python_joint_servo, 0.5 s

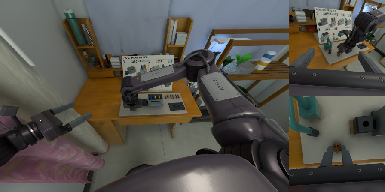R joints 96 21 -114 96 -68 -18 2, 529 -88 55, 34 -10 -94, -29 -96 0, 21. L joints -23 55 32 143 -50 7 -101, 422 152 289, 58 -76 -30, -76 -63 14, 110. Torso joints 669. Base. Camera 129 -25 619, 63 -22 -74, -33 -94 0
right.servo_j([1.678, 0.365, -1.988, 1.681, -1.190, -0.306, 0.031])
right.gripper.move(0.021)
left.servo_j([-0.395, 0.955, 0.562, 2.489, -0.866, 0.125, -1.755])
left.gripper.move(0.110)
torso.move(0.669)
base.move(0.000, 0.000, 0.000)

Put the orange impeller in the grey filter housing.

right.servo_j([1.771, 0.383, -1.997, 1.660, -1.277, -0.202, 0.210])
right.gripper.move(0.018)
left.servo_j([-0.399, 0.952, 0.557, 2.487, -0.863, 0.123, -1.764])
torso.move(0.671)
